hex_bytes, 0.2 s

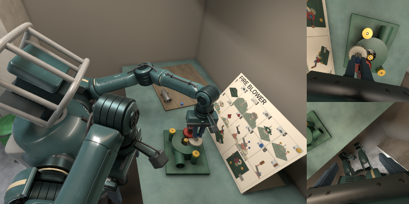R -62 430 219, -1 100 0, -26 0 -96, 110. L 186 611 484, 0 100 0, -100 0 1, 14. Base. Camera 733, 0 67 75, 100 -1 0

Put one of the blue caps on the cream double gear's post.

800800800800800800000801800832800800800FF9800800800
